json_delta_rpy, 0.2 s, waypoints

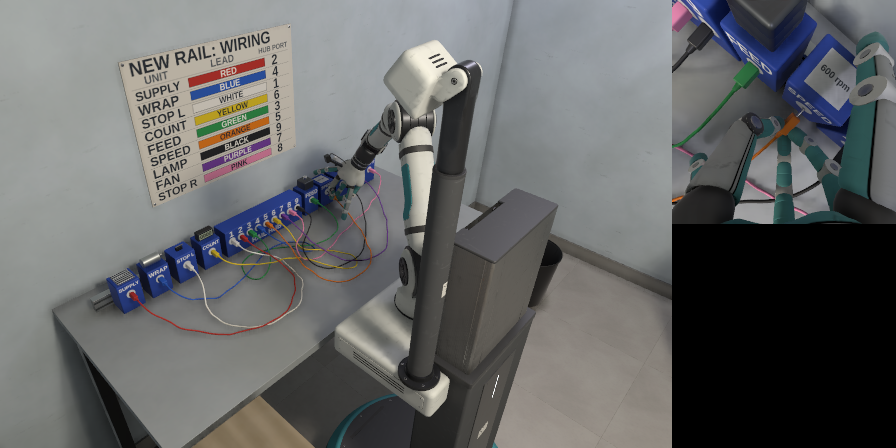R 619 -271 53, 42 26 -87, -15 -92 -35, 11, tips 0 -13 147, 106 -34 135, 8 11 147, -8 12 146, -108 -35 134. Base. Camera -408 812 969, 57 -60 -57, -72 -69 1

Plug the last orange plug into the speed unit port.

{"arm": {"position": {"x": 2.8, "y": -0.1, "z": 2.0}, "rotation": {"roll": 0.1, "pitch": 0.4, "yaw": -0.5}, "grip": 0.00, "thumb": {"thumb_x": 0.0, "thumb_y": 3.7, "thumb_z": -2.4}, "index": {"index_x": 0.1, "index_y": 0.1, "index_z": 0.0}, "middle": {"middle_x": -1.2, "middle_y": -3.3, "middle_z": -1.5}, "ring": {"ring_x": 1.1, "ring_y": -1.6, "ring_z": -1.3}, "little": {"little_x": 0.7, "little_y": 0.7, "little_z": 0.5}}}
